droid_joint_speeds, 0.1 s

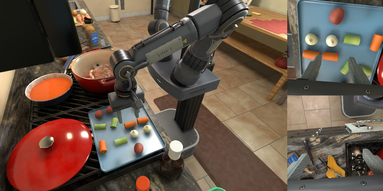R joints -4 -18 -6 98 -22 99 -6, 266 -346 302, 0 0 -100, 0 100 0, 110. L joints 34 24 29 89 -34 70 -86, 474 364 107, 0 0 -100, 100 0 0, 54. Torso joints 589. Base. Camera 575 742 575, -29 -67 -68, -92 40 0

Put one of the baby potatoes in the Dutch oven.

[0.00, 0.00, 0.00, 0.00, 0.00, 0.00, 0.00, 0.00, 0.30, 0.16, -0.12, -0.22, -0.01, -0.10, -0.44, 0.51, 0.000, 0.000, 0.000, 0.00]
